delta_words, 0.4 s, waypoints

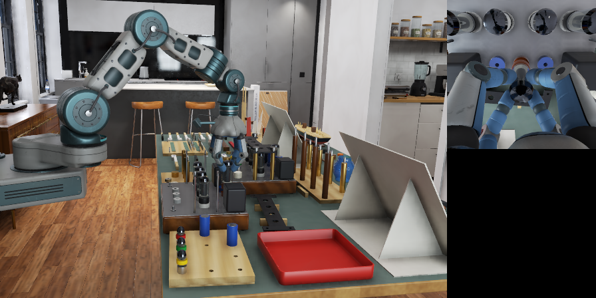R 19 316 1238, 0 100 0, 59 0 81, 27, tips 0 -23 156, 22 0 157, 0 23 157, -23 0 157. Base. Camera 470, 0 21 98, 100 -2 0

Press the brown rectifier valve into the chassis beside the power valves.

R left 1 down 16 near 1 close 15t500530481i454500463m500454462r545500465 B500500500
